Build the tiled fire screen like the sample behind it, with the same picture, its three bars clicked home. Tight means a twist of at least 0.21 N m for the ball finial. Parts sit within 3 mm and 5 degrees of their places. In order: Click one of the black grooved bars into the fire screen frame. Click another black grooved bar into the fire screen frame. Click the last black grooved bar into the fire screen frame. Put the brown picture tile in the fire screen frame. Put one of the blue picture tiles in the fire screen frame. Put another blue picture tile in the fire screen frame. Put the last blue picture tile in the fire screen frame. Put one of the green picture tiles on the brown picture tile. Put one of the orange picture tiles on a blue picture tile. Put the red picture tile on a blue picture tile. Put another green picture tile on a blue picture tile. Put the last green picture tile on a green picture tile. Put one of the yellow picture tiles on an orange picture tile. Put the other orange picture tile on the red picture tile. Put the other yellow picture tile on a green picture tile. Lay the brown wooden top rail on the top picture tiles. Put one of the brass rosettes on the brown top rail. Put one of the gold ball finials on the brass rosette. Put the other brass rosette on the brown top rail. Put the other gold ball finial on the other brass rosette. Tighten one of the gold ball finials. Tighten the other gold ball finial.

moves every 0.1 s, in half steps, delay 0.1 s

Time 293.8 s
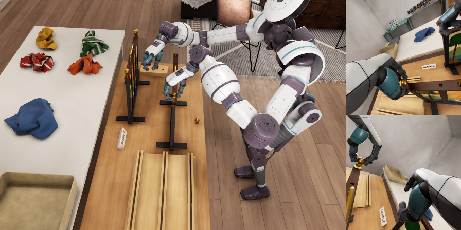C543 R484761623475591466447458426022t524529634i525588635m509554593e563782743 L517763572501600500592499539019t522463653i534422654m509424654e605739490

L502502498
hold
L504502501
hold
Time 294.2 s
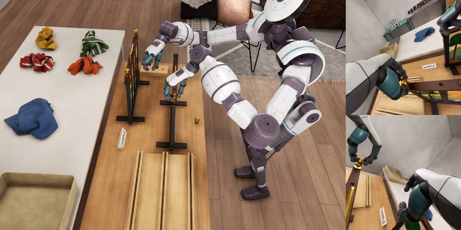C543 R484761623475591466447458426022t524529634i525588635m509554593e563782743 L518764572501600500592499539019t522463653i534422654m509424654e606740490

L500500502
hold
L497500504
hold
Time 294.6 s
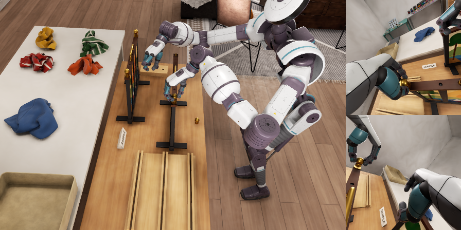C543 R484761623475591466447458426022t524529634i525588635m509554593e563782743 L518764572501600500592499539019t522463653i534422654m509424654e606740490

L500502502
L500504500
hold
hold
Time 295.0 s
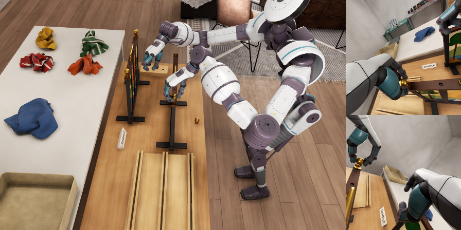C543 R484761623475591466447458426022t524529634i525588635m509554593e563781743 L518764572501600500592499539019t521462653i534422654m509424654e606740490

L498502500500520500500
L500502500500544500500
L500502500500572500500e559494465
L498502500502590500500e565484464
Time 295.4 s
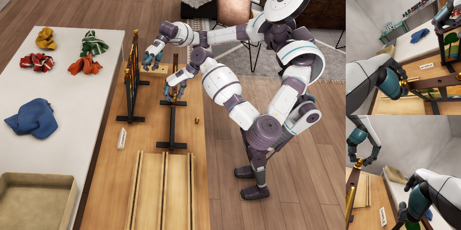C543 R484761623475591466447458426022t524529634i525588635m509554593e563782743 L518764572501600500596499527019t521462653i534422654m509424654e609740488

L498502500502598500500
L498502500502596500500
L498502500504592501500
L498502502504590501500e502510500
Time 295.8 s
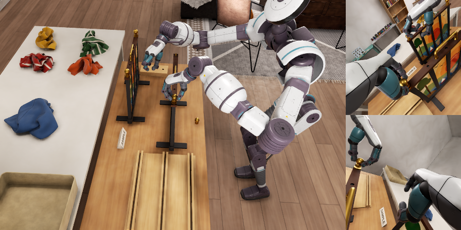C543 R485761623475591466447458426022t524529634i525588635m509554593e563781743 L518764571501600499593498464019t521462653i534422654m509424654e619739483

L498502502502590500500
L499502504502592500500e464508518
L499502504502594500500e449504526
L499502504500598498500
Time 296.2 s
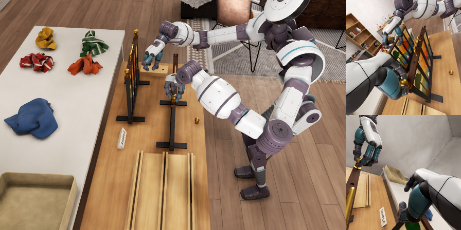C543 R485761623475591466447458426022t524529634i525588635m509554593e563781743 L517765571500600499555499417019t522462653i534422654m509424654e616741484

L499502504500606498500
L499502504500614498500e406510563
L501502504498618500500
L501502504498618500500e404484573
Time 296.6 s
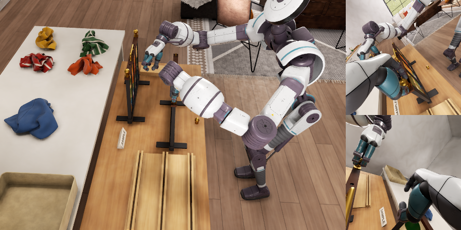C543 R484761623475591466447458426022t524529634i525588635m509554593e563782743 L517765571499600500487500401019t522462653i534422654m509424654e601743493

L503502505496618497500e418448565
L503502505496612497500e432412555
L504500503496592499500e453402541
L504500501496566499500e473408528
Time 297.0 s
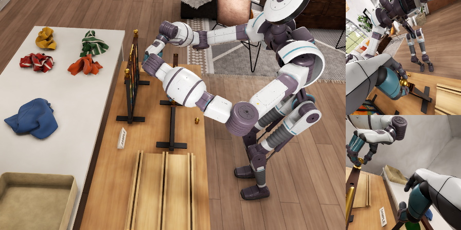C543 R484761623475591466447458426022t524529634i525588635m509554593e563781743 L517765572499600501419500441018t522463653i534422654m509425654e586734506

L502496500496536499500e487434516
L502494500e497454508
hold
hold
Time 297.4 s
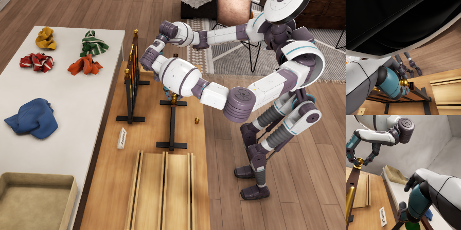C543 R484762623475591466447458426022t524529634i525588635m509554593e563782743 L517765572499600500405500468019t523463653i534422654m509425654e582720509

hold
hold
R501498504 Lt500481494m500506497
R507502521500502500500 L502496498500498500500t500491498i499505499m500503499
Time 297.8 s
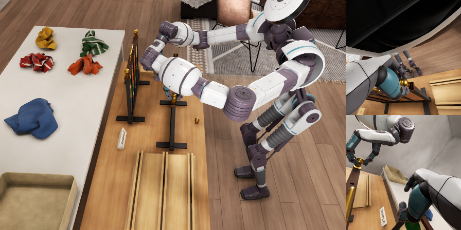C543 R484761623475591466447458426022t524529634i525588635m509554593e563781743 L517765572499600500405499468019t523463653i534422654m509425654e582719509

R511506544500504500500 L500498498498492500500t501500500i500499500m500501500e502484498
R514510573500506498500 L500498498498474498500t501501500m500499500e512476490
R514512598501510496500 L500498498498456500500
R512514610503512494500 L501500496500436500500t501500500i500499500e539494462
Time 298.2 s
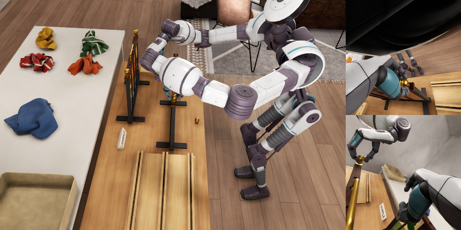C543 R486763634474591467445458428022t524529634i525588635m509554593e567782750 L517765572500600499409500458023t522465653i534421654m509423654e583717509

R510516611503514494500 L501500496502424500500t500501500i500499500m500499500
R508516611503516492500 L501500496502418500500t500505500i500495500m500494500
R505516612503516492500 L501500496502416500500t500507500i500494500m500489500
R503514612503516492500e556474576 L500500498502416500500t499504500m500491500
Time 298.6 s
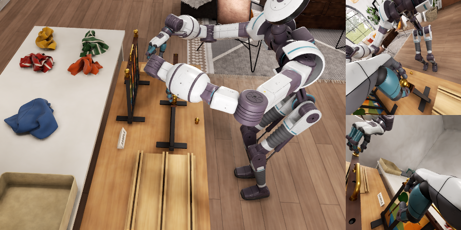C543 R489766656475592471436462433022t524529634i525588635m509554593e578782766 L517765572500600499442499419029t522468653i534417654m509419654e592717501

R503516614503518492500 L500500498502418500500i499498500m500496500
R503514614503518492500 L500500498502428500500
R503516612503518492500 L502500498502440500500m500501500e552496466
R501516614505518493500 L500500498502464502500
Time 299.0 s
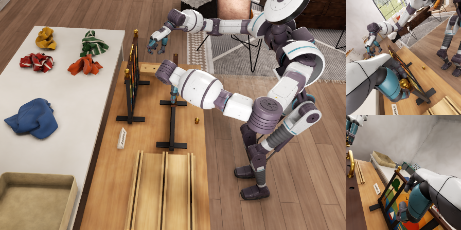C543 R490769679476594475427466441022t524529634i525588635m509554593e590777781 L517765571501600499490499400037t522471653i533414655m509413654e604718491

R499516613506520491500 L500500500
R497518613504520490500 L500502500502498500500
R495520613504520490500
R495524613505518493500
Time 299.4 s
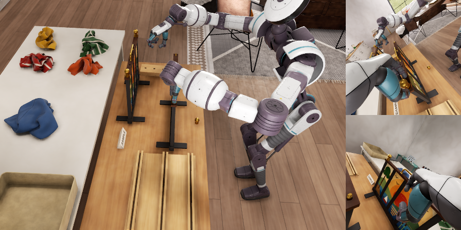C543 R490772702479596481418472451022t524529634i525588635m509554593e602770792 L517765571500600500501500400037t522471653i533414655m509414654e608717488

R494526610505520493500
R488532607503520492500
R482536605504520490500
R476544604506520491500
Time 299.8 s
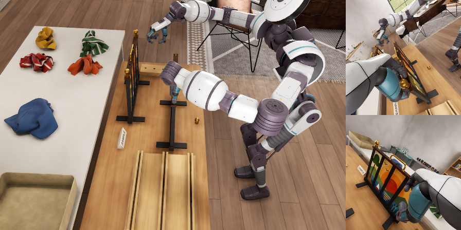C543 R489778724482597486410477462022t524529634i525588635m509554593e613764800 L517765571500600500501500400037t522471653i533414655m509414654e608718488

R473550599505522493500
R470558594505522493500e513492508
R465562587503522492500e502502500
R460568582505520493500
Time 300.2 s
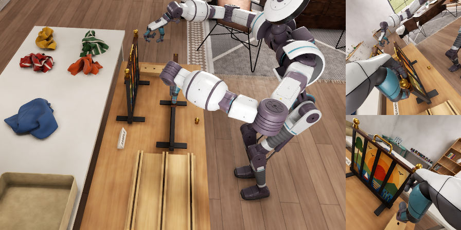C543 R484788744486599491405484475022t524529634i525588635m509554593e618761803 L517765571500600500501500400037t522471653i533414655m509414654e608718488

R453572575505520493500
R448580566505520493500
R446582558505518493500
R443584551505518495500
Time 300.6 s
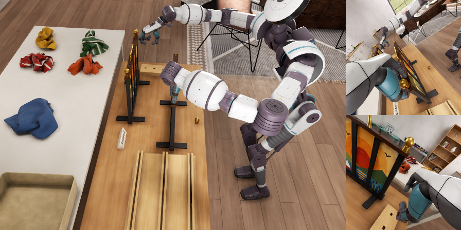C543 R474803759490599494401490488022t524529634i525588635m509554593e614766800 L517765571500600500501500400037t522471653i533414655m509414654e608718488

R442586545505518495500
R439592538505516495500
R436590532505516495500
R433594523505514495500
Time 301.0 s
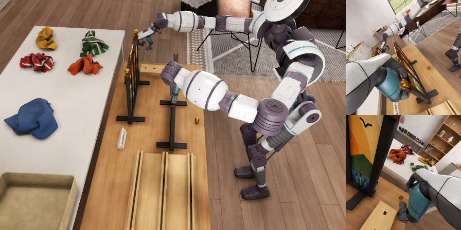C543 R463820769495600497400495499022t524529634i525588635m509554593e605775792 L517765571500600500501500400037t522471653i533414655m509414654e608718488

R432592519505514497500
R434594517505514497500
R436592518505514497500
R447582513504512499500
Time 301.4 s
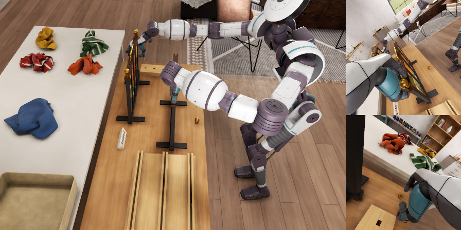C543 R450839774499600498400499509022t524529634i525588635m509554593e593782779 L517765571500600500501500400037t522471653i533414655m509414654e608718488

R458568509504508499500
R475550504
R488534498
R496520497e499502496
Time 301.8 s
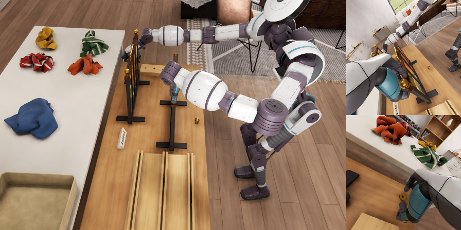C543 R443852777500600500401500514022t524529634i525588635m509554593e582785768 L517765571500600500501500400037t522471653i533414655m509414654e608718488

hold
hold
hold
hold
hold
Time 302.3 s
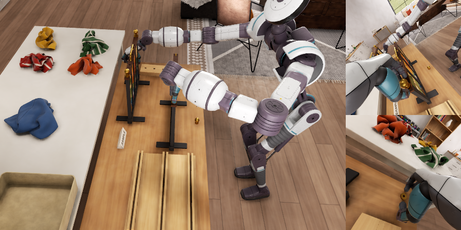C543 R443853776500600500401500514022t524529634i525588635m509554593e582785767 L517765571500600500501500400037t522471653i533414655m509414654e608718488

R489508506
R479518515
R472524520
R473526518
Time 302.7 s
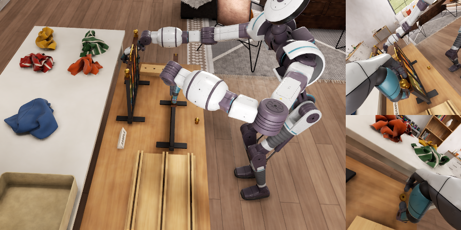C543 R440856778500600500401500514022t524529634i525588635m509554593e579785765 L517765571500600500501500400037t522471653i533414655m509414654e608718488

R482524511
R491524505
R499522504
R500520500
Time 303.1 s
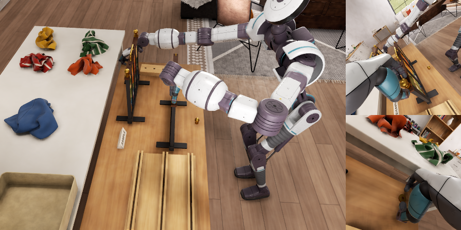C543 R437861781500600500401500514022t524529634i525588635m509554593e572783758 L517765571500600500501500400037t522471653i533414655m509414654e608718488

R500514500
hold
R500504500
Ri499501501
hold
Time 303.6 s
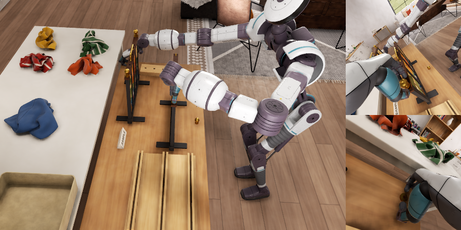C543 R437862781499600500401499514021t524529634i525587635m509554593e572784756 L517765571500600500501500400037t522471653i533414655m509414654e608718488

R500500500
R500496500
R500492500t500504500i500497501
Rt500505500i501495500
Ri501494500
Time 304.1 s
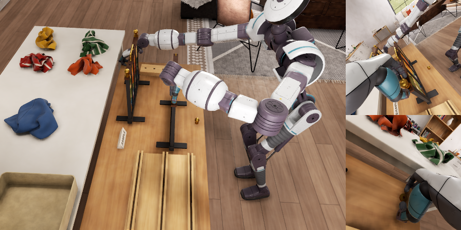C543 R437861780500600500401500514019t524530634i525586636m509554593e572784757 L517765571500600500501500400037t522471653i533414655m509414654e608718488

Rt500503500i501495500
Ri501495500
Rt500502500i501495500
Rt500502500i500495500
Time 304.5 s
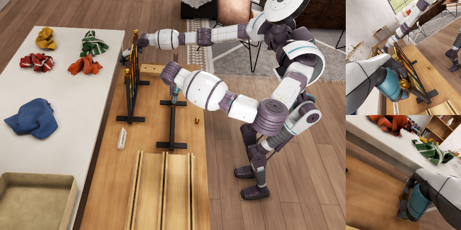C543 R437861780500600500401500514011t524535634i527579636m509554593e572783757 L517765571500600500501500400037t522471653i533414655m509414654e608718488

Rt500503500i500495500
Rt500499499i500499499
Rt500503498i501496498m500500499
Rt500507496i501493496m500500496
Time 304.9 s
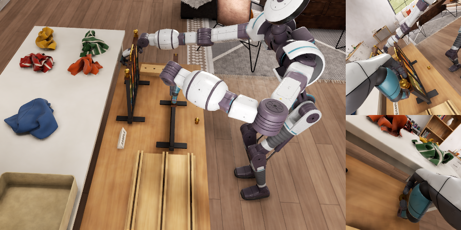C543 R437861780500600500401500514010t524535634i526576636m509554593e572783757 L517765571500600500501500400037t522471653i533414655m509414654e608718488

Rt501509496i502492496
Rm500500496
Rt500510496i502490495m500500496
Rm500500496
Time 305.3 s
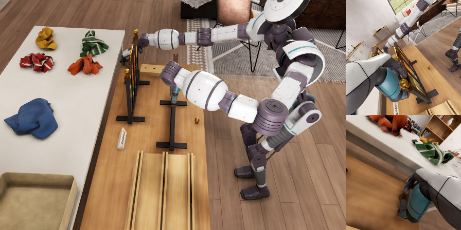C543 R437861781500600500401500514009t525535633i527576636m509554588e572783757 L517765571500600500501500400037t522471653i533414655m509414654e608718488

Rm500500496
hold
Rm500500496
R500490500
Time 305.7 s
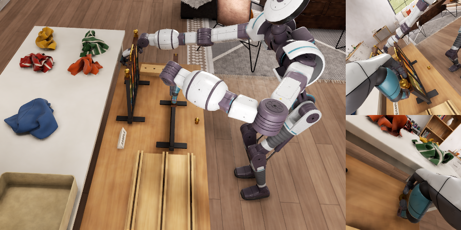C543 R437861781500600500401500514009t525535634i527576636m509554583e572783757 L517765571500600500501500400037t522471653i533414655m509414654e608718488

R500480500
R500470502m500501498
R502464500
R507458495
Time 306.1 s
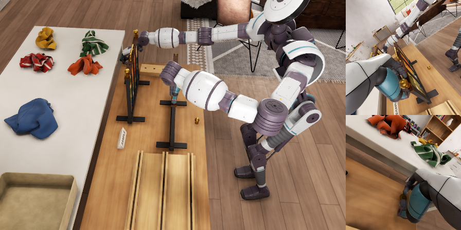C543 R437857781500600501401500514010t525535634i527576636m509555580e573783759 L517765571500600500501500400037t522471653i533414655m509414654e608718488

R516452490
R536442482500498500500
R556432471500494500500
R573428462498492500500e579492584
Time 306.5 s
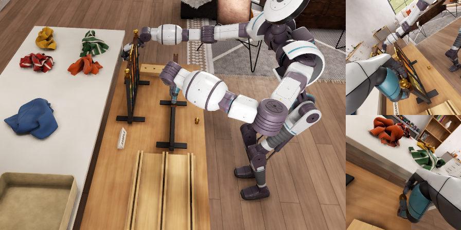C543 R442847778499600501401499513010t525535634i527576636m509555579e579783766 L517765571500600500501500400037t522471653i533414655m509414654e608718488

R578424456498492500500
R579426454498492498500
R579428451498492498500
R577428450496492497500
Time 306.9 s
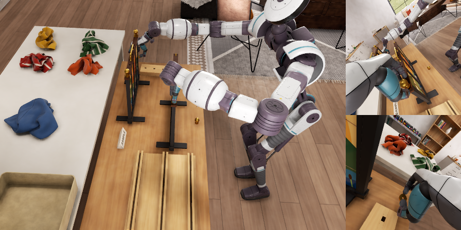C543 R457832769499600502400499508010t525535634i527576636m509555579e595781782 L517765571500600500501500400037t522471653i533414655m509414654e608718488

R577426450496492497500
R576428448496490497500
R574428446498488498500
R570428443498488498500
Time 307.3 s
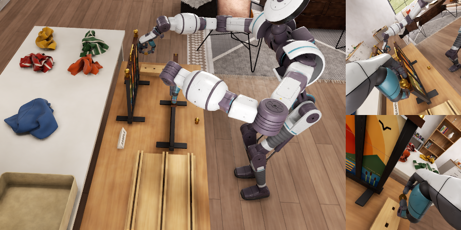C543 R472818758499600501400499502010t525535634i527576636m509555579e606775792 L517765571500600500501500400037t522471653i533414655m509414654e608718488

R569426441498488498500
R567428438498488498500e524458528
R564426434498486498500e516460523
R560428431498484498500
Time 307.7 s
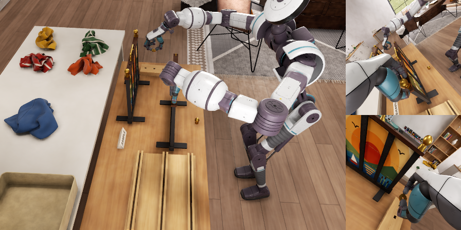C543 R486804746499600501400499494010t525535634i527576636m509555579e613767799 L517765571500600500501500400037t522471653i533414655m509414654e608718488

R559428429498484498500
R553430424498484498500
R550428421498482498500
R545430416498480498500
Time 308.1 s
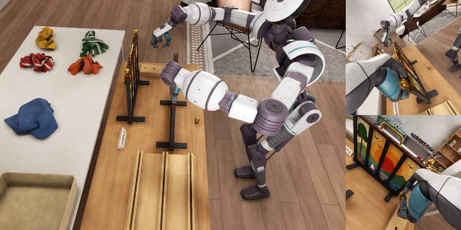C543 R498790731499600501401499483010t525535634i527576636m509555579e615762801 L517765571500600500501500400037t522471653i533414655m509414654e608718488

R541432414498478498500
R538432409498478498500
R536432409498478498500
R536436407498478498500
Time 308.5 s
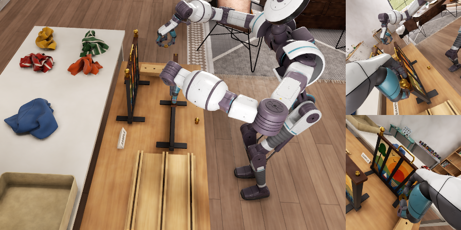C543 R506776714499600501405500469010t525535634i527576636m509555579e608763798 L517765571500600500501500400037t522471653i533414655m509414654e608718488

R538438409500478500500
R540442407500478500500
R537450413500478498500
R533466426498480498500e451500463
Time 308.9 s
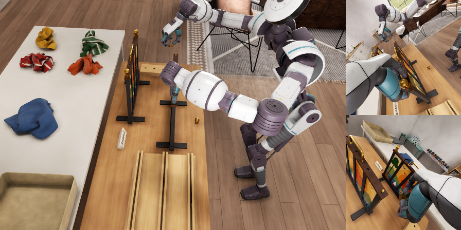C543 R514764695499600501411499455010t525535634i527576636m509555579e596765791 L517765571500600500501500400037t522471653i533414655m509414654e608718488

R528486442498484498500
R523506457498488500500
R520522467500490500500
R511532482
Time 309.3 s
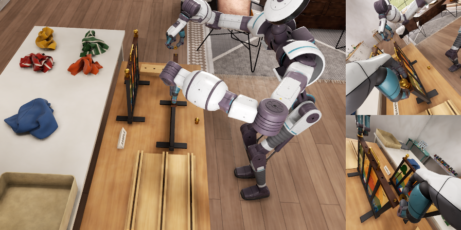C543 R519762684499600501416500446010t525535634i527576636m509555579e588765785 L517765571500600500501500400037t522471653i533414655m509414654e608718488

R506534491
R500524500498500500500
hold
hold
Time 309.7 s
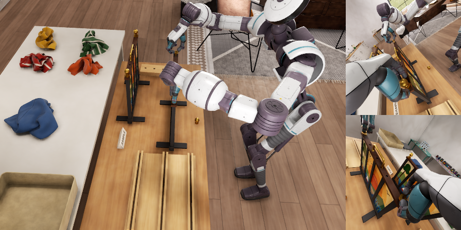C543 R520768682499600501417500445010t525535634i527576636m509555579e590768785 L517765571500600500501500400037t522471653i533414655m509414654e608718488

hold
L500500500
hold
R500500500
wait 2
R500502498
R502502498
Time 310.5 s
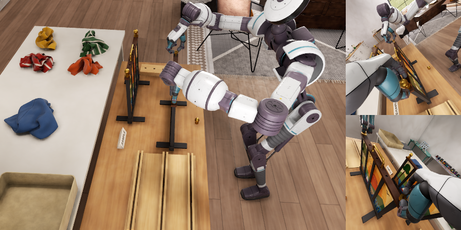C543 R520768683499600500417500445010t525535634i527576636m509555579e590768785 L517765571500600500501500400037t522471653i533414655m509414654e608718488

R502504498
R502504500
hold
R500504500
